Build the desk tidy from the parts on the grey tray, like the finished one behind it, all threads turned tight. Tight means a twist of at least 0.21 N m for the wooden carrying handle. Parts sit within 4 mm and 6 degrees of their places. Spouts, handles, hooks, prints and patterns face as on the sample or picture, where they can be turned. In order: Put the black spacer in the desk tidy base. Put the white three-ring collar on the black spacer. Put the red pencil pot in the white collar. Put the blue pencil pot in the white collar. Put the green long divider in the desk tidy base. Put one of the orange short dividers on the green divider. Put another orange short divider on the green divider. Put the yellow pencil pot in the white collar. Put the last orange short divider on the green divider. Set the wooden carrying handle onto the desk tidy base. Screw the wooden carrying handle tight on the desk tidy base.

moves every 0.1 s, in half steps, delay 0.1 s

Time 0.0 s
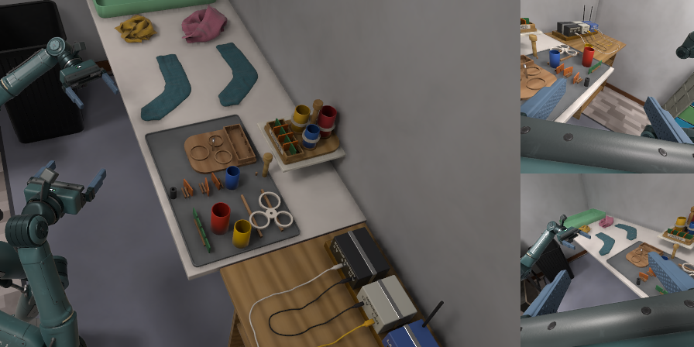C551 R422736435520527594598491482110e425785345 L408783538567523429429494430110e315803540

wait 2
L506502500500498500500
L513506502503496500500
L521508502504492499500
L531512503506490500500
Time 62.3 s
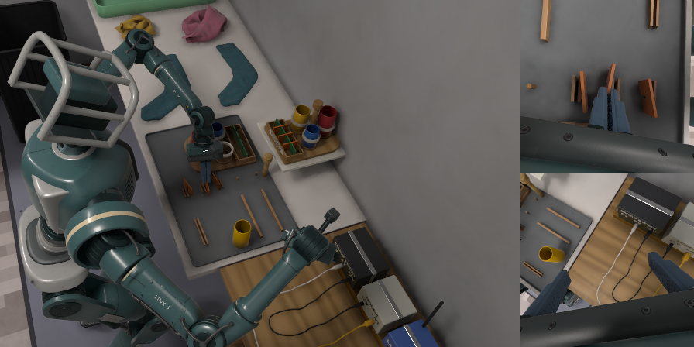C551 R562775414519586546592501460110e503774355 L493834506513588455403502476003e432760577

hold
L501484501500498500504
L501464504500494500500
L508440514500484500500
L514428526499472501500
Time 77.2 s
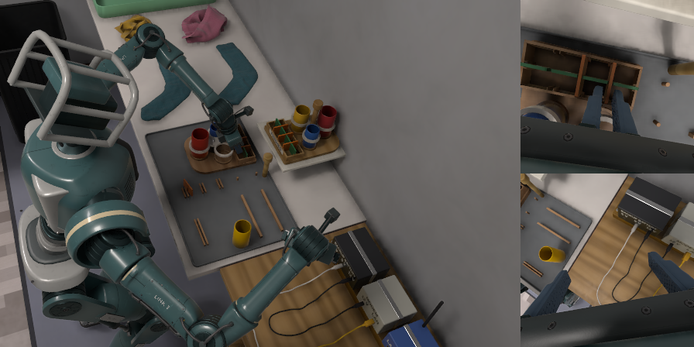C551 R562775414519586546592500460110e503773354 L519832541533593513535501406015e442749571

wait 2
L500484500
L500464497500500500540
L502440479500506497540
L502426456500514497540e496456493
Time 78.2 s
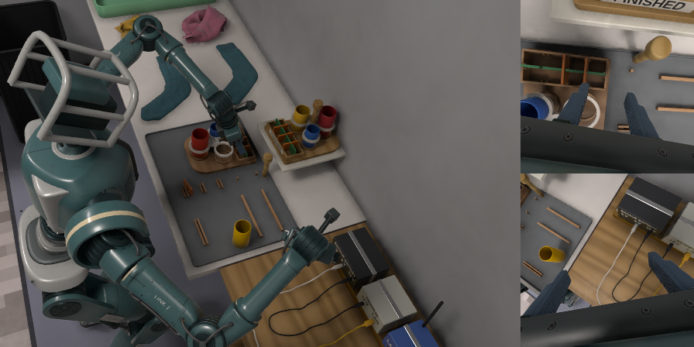C551 R562775414519586546592501460110e503774355 L520813526538592508519500402060e444739567

L510496390499534493500
L510504390500534492500
L510506390500534492500
L510506390499534493500e546502452
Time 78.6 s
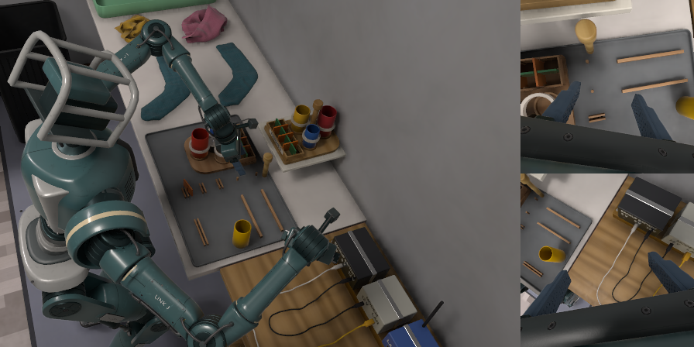C551 R562775414519586546592500460110e503773355 L521812506543590500498500400073e451739561

L510506393497534494500e543504452
L508506391499532493500e544506445
L507506390499532493500e543512444
L508504391497534494500e539514445
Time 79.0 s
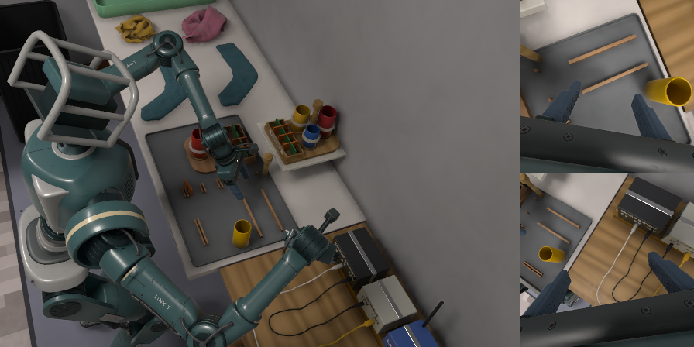C551 R562775414519586546592500460110e503773354 L523813483546588488474500403073e460740551

L507506393496534493500e536516445
L507506398496532493500e532516447
L505504419497524494500e523514458
L503502449497516497500e514512472
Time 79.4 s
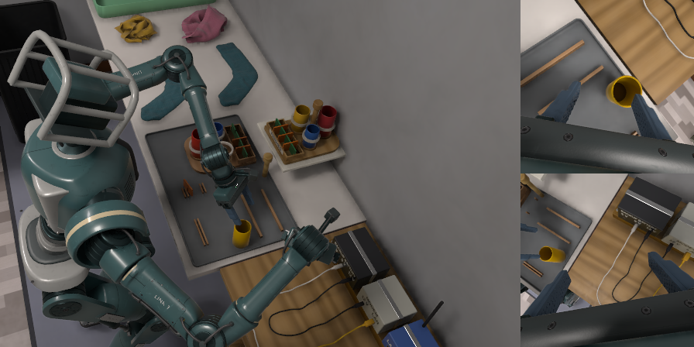C551 R562775414520586546592500460110e503773354 L524814458545585474450500413073e469744537

L502500476e507504485
hold
hold
hold
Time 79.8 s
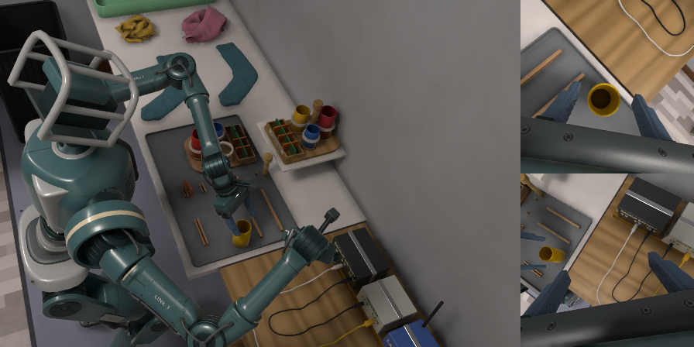C551 R562775414519586546592500460110e503773354 L524815454545585472446500416073e470745535

L500510500
L500522500
L500534500
L500538500
L501534501
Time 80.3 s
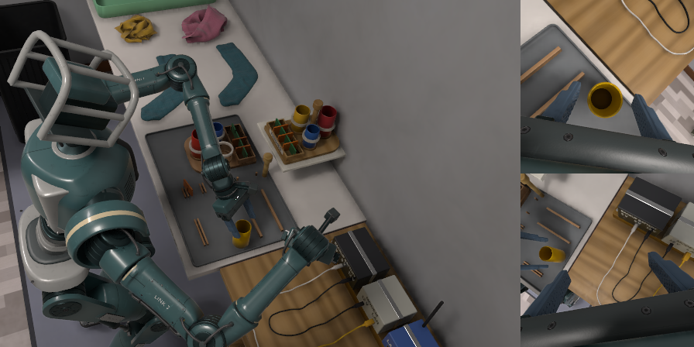C551 R562775414519586546592501460110e503773354 L524819454545585471446500416073e470747535

L501526501
L500514500
L500504500500502500500
L500500500
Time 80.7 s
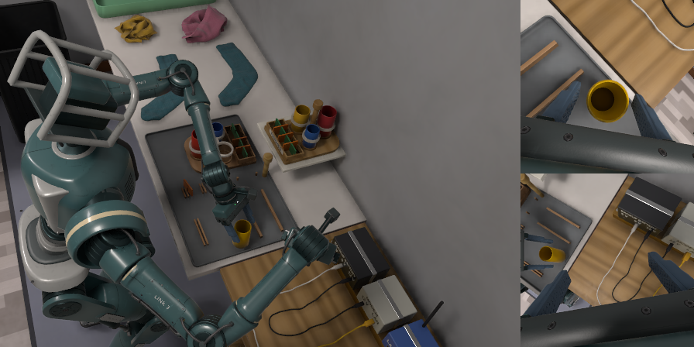C551 R562775414519586546592501460110e503773354 L524824454545585471446500416073e471751534

L500500500500500500496
hold
hold
L500500500500500500496
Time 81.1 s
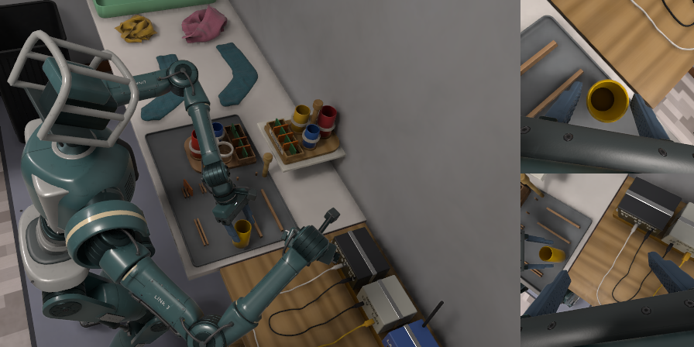C551 R562775414519586546592500460110e503773354 L524824454544585471446500416069e471751534

hold
L500500500500500500496
hold
L500500500500500500496
